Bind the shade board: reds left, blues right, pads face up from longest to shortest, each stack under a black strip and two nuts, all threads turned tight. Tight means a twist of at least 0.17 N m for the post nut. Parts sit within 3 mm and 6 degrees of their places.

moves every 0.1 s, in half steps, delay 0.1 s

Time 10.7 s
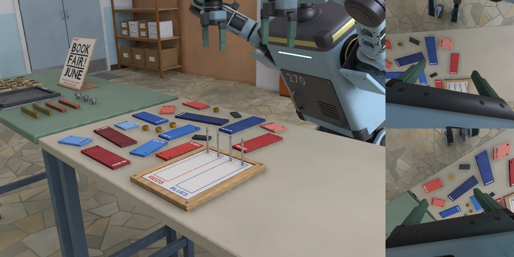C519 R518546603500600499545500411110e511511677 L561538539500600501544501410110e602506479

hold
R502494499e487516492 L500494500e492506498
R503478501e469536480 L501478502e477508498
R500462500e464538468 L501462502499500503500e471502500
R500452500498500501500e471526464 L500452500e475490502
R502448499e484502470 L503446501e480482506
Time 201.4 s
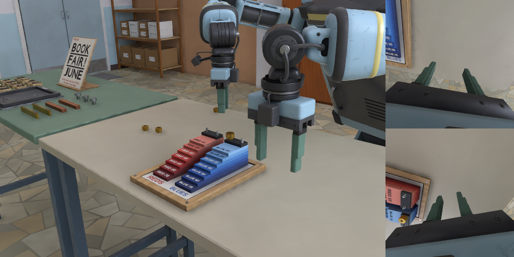C519 R519580529500600499512501599034e525512608 L536577412500600500568500427066e613522409

R498500619502420499500
R498500619502418499500e533516615
R498500619502418499500e543516611
R498502619502418499500e552522610
R498506619502418499500e559528603
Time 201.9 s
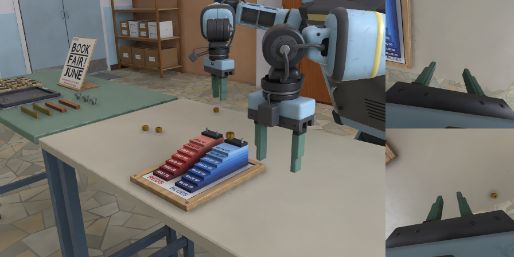C519 R518580562500600499440500580034e535517640 L536577412500600500568500427066e613522409

R497512618502420499500
R498522616502420499500
R498534612502424499500
R499548592502436499500
R501560569502452499500
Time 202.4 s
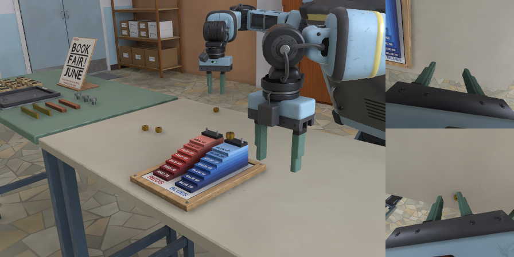C519 R518588595500600500401500514034e554528663 L537577412500600500568500427066e613522409

R499556539502472499500
R498542516500488500500
R499524503
R500510500
R499504498
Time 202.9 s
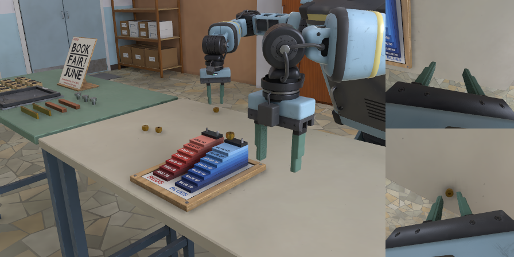C519 R518598601500600500400500501034e557531666 L536577412500600500568500427066e613522409

hold
hold
hold
R502510499
R502522499
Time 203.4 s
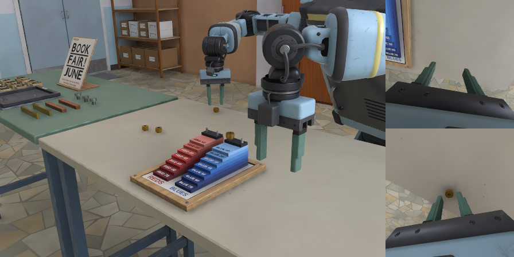C519 R518599600500600500400500501034e557531665 L536577412500600500568500427066e613522409

R502528499
R499528498
R500520500
R500510500500500500467
hold
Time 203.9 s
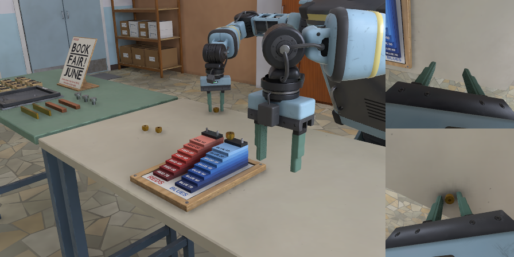C519 R518605600500600500400500501033e556532665 L536577412500600500568500427066e613522409

hold
R500500500
R500498500
R500482500
R501462494500498500500
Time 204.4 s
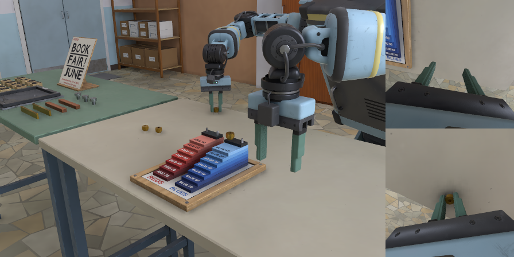C519 R518602600500600500400500501019e556532665 L536577412500600500568500427066e613522409

R501438473500484500500
R500420447500468500500e465468473
R503426418502452499500e442454452
R505442396502438499500
R507462385500430500500
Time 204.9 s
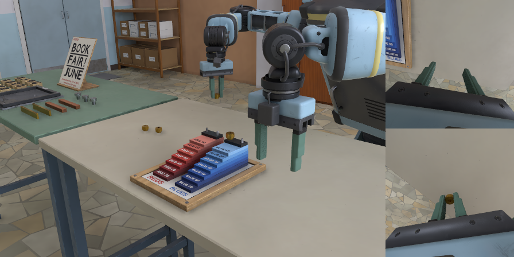C519 R519586583500600501406500466019e545523655 L537577412500600500568500427066e613522409

R505472381499428498500
R506482380499426498500e437466398
R507486377499424498500e444470391
R507490377499424498500e452478385
R507494377497426499500
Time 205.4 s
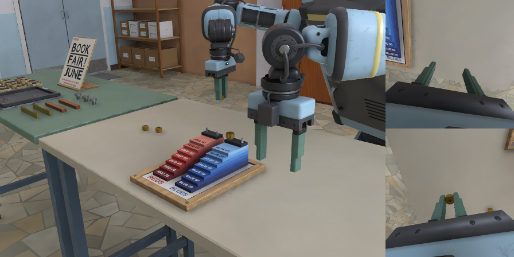C519 R521580550501600501452501412019e528515625 L536577412500600500568500427066e613523409

R507496377498426501500
R507500377500424500500
R507502377500424500500
R507502377498424501500e498506381
R507500377497424499500e506510380
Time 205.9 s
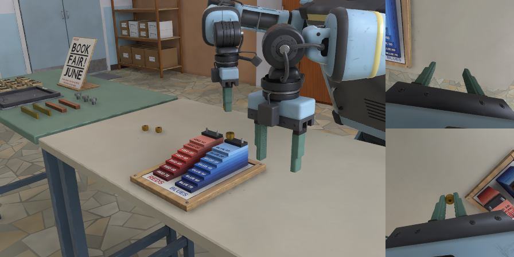C519 R523580512500600500529500404019e523516592 L536577412500600500568500427066e613522409

R507500377499424498500e516512383
R506502380500424500500
R505502379498424501500
R504502384498428501500
R504502394499434503500
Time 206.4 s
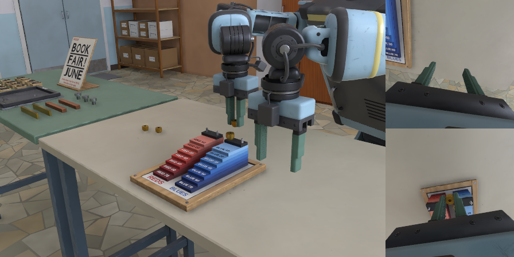C519 R525580483501600500580499441019e531521559 L536577412500600500568500427066e613522409

R503502418499450503500
R500502447500466500500
R497500473500480500500
R498500489
R498502497498498501500
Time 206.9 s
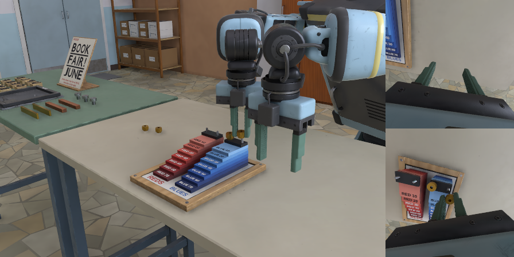C519 R526581469500600500594500467019e540525544 L536577412500600500568500427066e613522409

hold
hold
hold
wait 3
R503500508
R506502516
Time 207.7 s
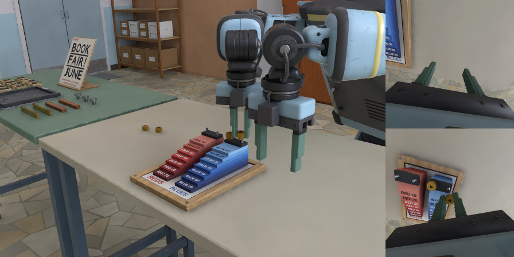C519 R526581470500600500594500467019e540525545 L536577412500600500568500427066e613522409

R505504518
R503504515
R502504511
hold
R501504502
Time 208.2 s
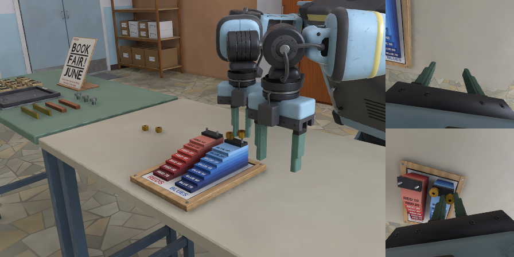C519 R527582473500600500594500467019e537524549 L536577412500600500568500427066e613522409

R500506500
R500508500
R500510500
R500512500
R500510500
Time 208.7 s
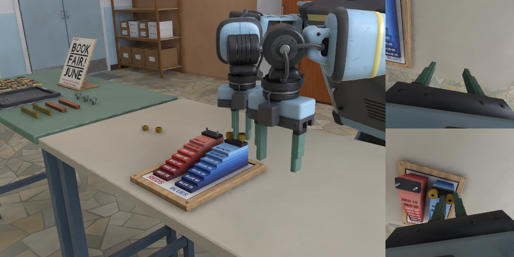C519 R527585473500600500594500467019e537526549 L536577412500600500568500427066e613522409

R500506500
hold
hold
R500502500500546500500
R502502499501592502500
R501502497501606502500
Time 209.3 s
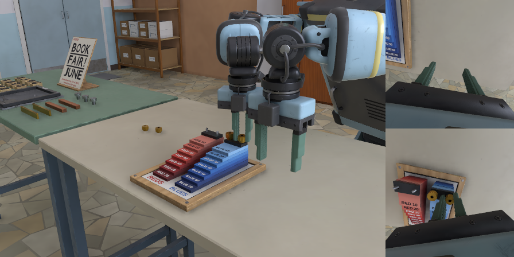C519 R527585473500600500584500446019e537526549 L536577412500600500568500427066e613522409

R501502497499608503500
R499502498499610503500e503488498
R499502498499610503500
R499502498499608503500
R499502498499608503500
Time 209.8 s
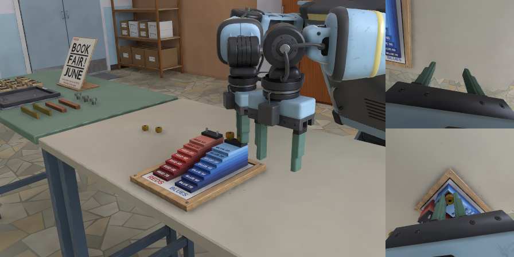C519 R527585472500600500496500400019e537524548 L537577412500600500568500427066e613522409

R497502499499608503500
R497502499499608503500
R497502499499608503500e503488498
R497502499498608501500
R497502499498610501500
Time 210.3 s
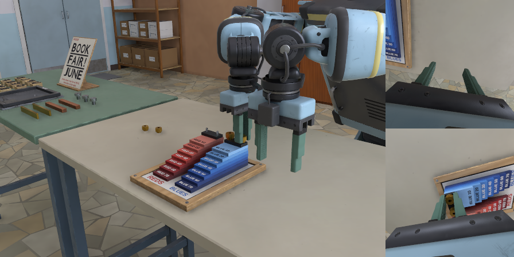C519 R527585472500600500413500451019e538522547 L536577412500600500568500427066e613523409

R498502501499610503500
R498502501499608503500
R497500502499608503500
R498500501499608503500e506482501
R499500503499606503500
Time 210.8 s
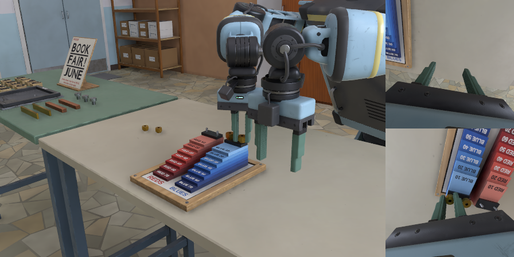C519 R526585472501600500413501550019e539519547 L536577412500600500568500427066e613522409

R499500503499608503500
R499500503501608502500
R499500503501608502500
R499500503501608502500
R501500502501608502500
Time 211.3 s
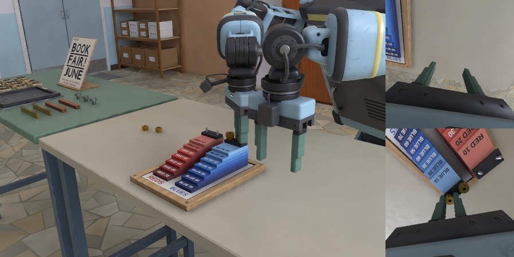C519 R526585472501600500508500600019e540516547 L536577412500600500568500427066e613522409

R501500502499608503500
R500500500499608503500e511478495
R500500500501610502500
R500500500501610502500
R500500500499600503500
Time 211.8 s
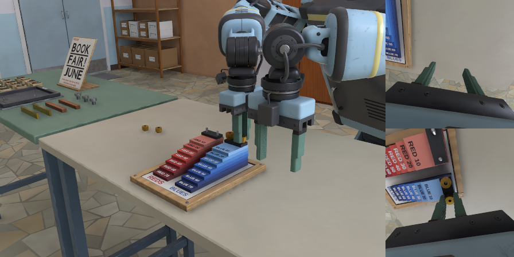C519 R527585473500600500585500553019e542512545 L537577412500600500568500427066e613522409

R500500500499562503500
R499500498501522502500
hold
hold
R499500498500456500510
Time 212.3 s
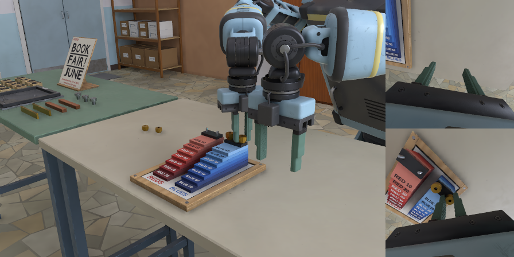C519 R527586473500600501598500517019e543511545 L536577412500600500568500427066e613522409

R499500498500412500509
R498500501500396500500
R498500501500396500500
R500500500502396499500
R501500497502398499500
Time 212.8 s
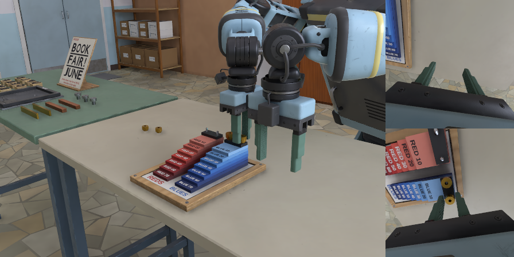C519 R526585473500600500546500589028e541514546 L536577412500600500568500427066e613522409

R499500498502398499500
R500502500500396500500
R500500500499398498500
R500500500502396499500
R502500499502396499500
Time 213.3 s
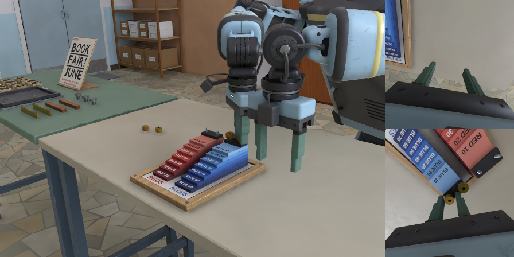C519 R526585473500600500452500588028e539518547 L536577412500600500568500427066e613522409

R503502498502398499500
R500502500500396500500e497504499
R500500500499398498500
R500498500501398497500
R500500500502396499500
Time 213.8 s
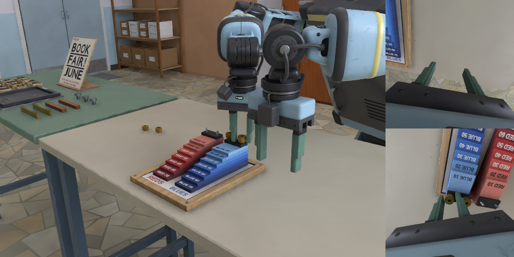C519 R527585472500600500402500519028e538521547 L536577412500600500568500427066e613522409

R500500500500396500500
R501502502500396500500
R500500500502398499500
R500500500502398499500
R502500499501396497500
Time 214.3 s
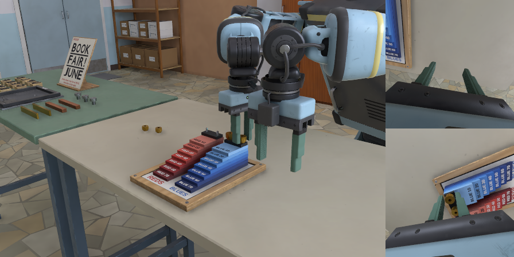C519 R526585472500600500430500429028e538523548 L536577412500600500568500427066e613522409

R500500500501398497500
R498500501500398500500
R500500500500404500500
R500500500500440500500
R500500500500486500473
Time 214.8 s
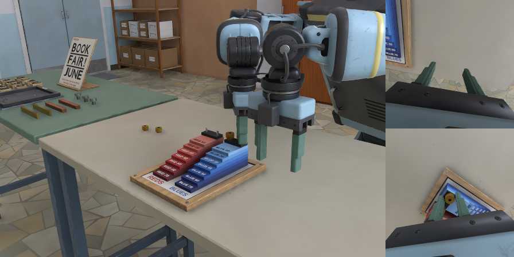C519 R526585472500600500514500401028e537525548 L536577412500600500568500427066e613522409

R500500500500542500500e503488498
R500500500500588500500
R500500500500606500500
R500500500500610500500
R500500500499612503500
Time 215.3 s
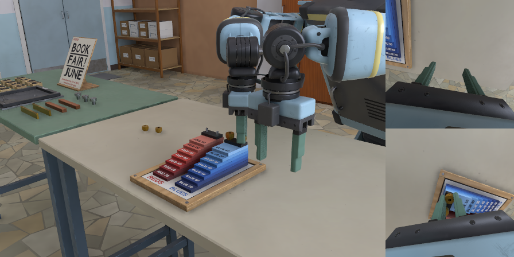C519 R526585472500600500455500411019e538523548 L536577412500600500568500427066e613522409

R500500500499610503500
R500500500498608501500
R500500500498610501500
R499500498499610503500
R499500498499610503500e507482496
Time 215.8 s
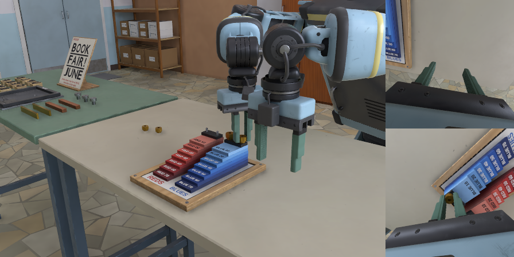C519 R527585473501600500400501495019e538521548 L536577412500600500568500427066e613522409

R499500498499610503500
R499500498499608503500
R499500498499610503500
R499500498499610503500
R497500499499610503500
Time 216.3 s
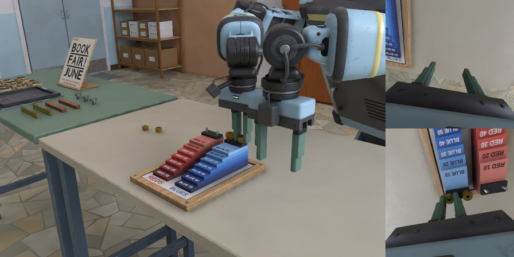C519 R527586472501600500454501589019e539518547 L536577412500600500568500427066e613522409

R497500499499610503500
R497500499499610503500
R497500499499608503500
R497500499501610502500e513480494
R498500501501610502500
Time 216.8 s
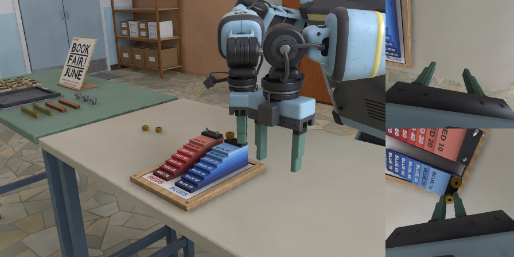C519 R527586472501600500554500584019e541514546 L537577412500600500568500427066e613522409

R498500501501610502500
R498500501501602502500
R498500501501564502500
R498500501501522502500
hold
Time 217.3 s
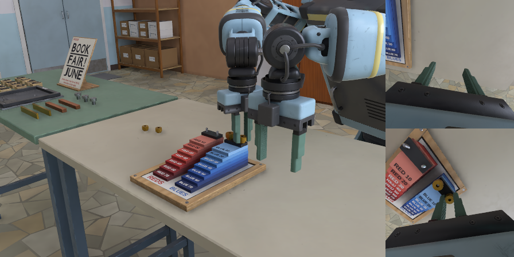C519 R527586472501600500595499530019e543512545 L537577412500600500568500427066e613522409

hold
R498500501501456502510
R498500501501412502509
R498500501500398500500
R502502499502398499500
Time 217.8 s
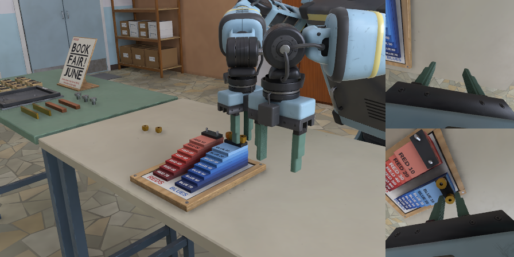C519 R526586472500600500575500566028e541514546 L536577412500600500568500427066e613522409

R502500499502396499500
R502500499500396500500
R500500500500398500500
R500500500500398500500
R500502500502398499500
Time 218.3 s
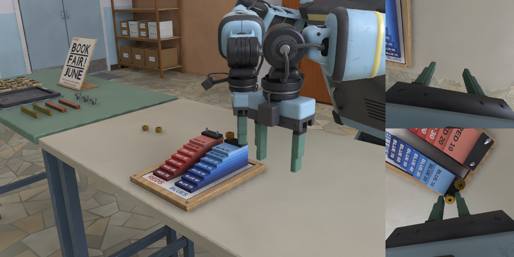C519 R527586472500600500477500597028e539517547 L536577412500600500568500427066e613522409

R500502500502396499500
R500500500500396500500
R501500502500398500500
R500500500502398499500
R500500500502398499500
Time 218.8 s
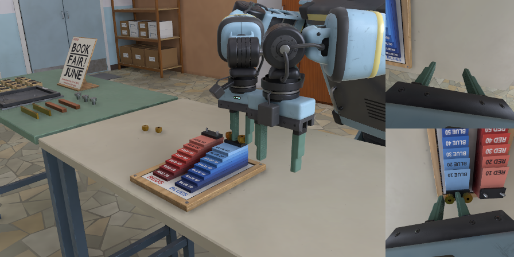C519 R527586473499600500410499544028e538520548 L536577412500600500568500427066e613522409

R502500499501398497500
R500500500501396497500
R498500501500396500500e497504502
R498500501500396500500
R500500500502396499500
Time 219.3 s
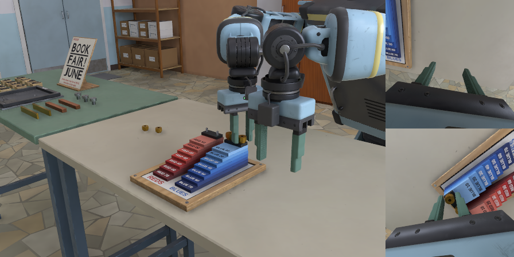C519 R526586473500600500414500450028e537523548 L536577412500600500568500427066e613522409

R502500499502398499500
R502502499502398499500
R500500500501396497500
R500500500499396498500
R498500501500406500500
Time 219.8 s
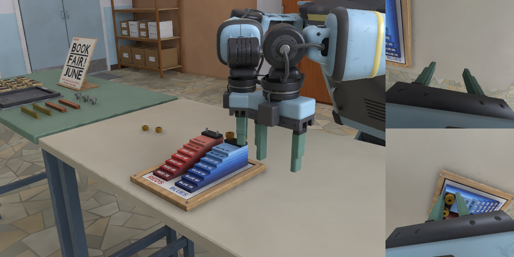C519 R527586472500600500494500400028e537525549 L536577412500600500568500427066e613522409

R500500500502442499500
R502500499500486500473
R502502499500542500500e503490501
R498500501501588502500
R500498500499606503500
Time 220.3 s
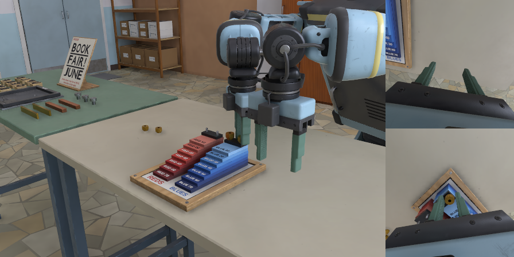C519 R527586472500600500506500400028e538524548 L536577412500600500568500427066e613522409

R500500500498608501500
R500500500498610501500
R498500501498610501500
R498500501498610501500
R498500501498610501500
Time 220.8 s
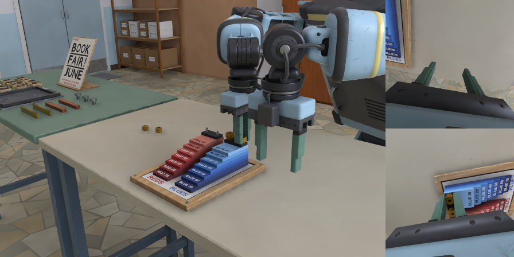C519 R527586472500600500417500444019e538523548 L536577412500600500568500427066e613522409

R500500500498608501500e502488496
R500500500499608503500
R500500500499610503500
R500500500499610503500
R500500500499610503500
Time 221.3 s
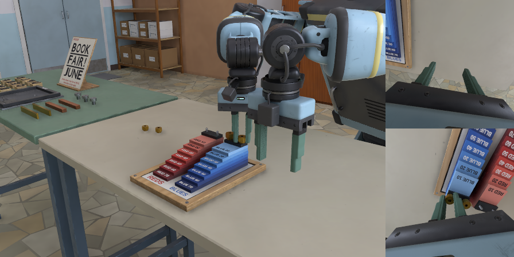C519 R527586472501600500415500553019e538520547 L536577412500600500568500427066e613522409

R500500500499610503500e506482498
R500500500499610503500
R500500500499610503500
R500500500501610502500
R500500500501608502500
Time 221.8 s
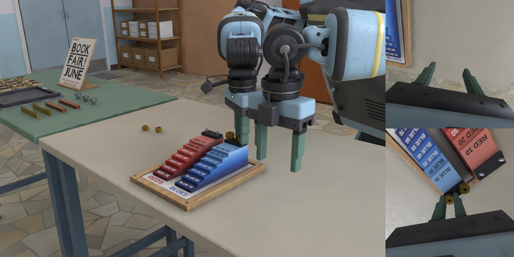C519 R527586472500600500503500600019e540517547 L536577412500600500568500427066e613522409

R500500500499610503500
R500500500499610503500
R500500500500610500500
R499500498498602501500e511482491
R499500498498562501500
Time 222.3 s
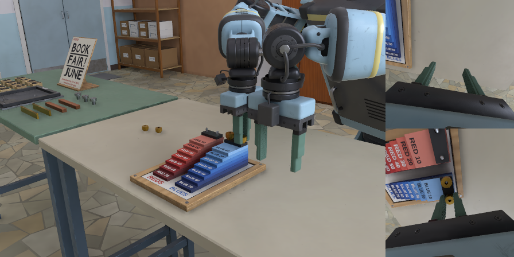C519 R527586473500600500582500557019e542513545 L536577412500600500568500427066e613523409

R499500498500522500500
hold
hold
R500500500500456500510
R500500500500412500509
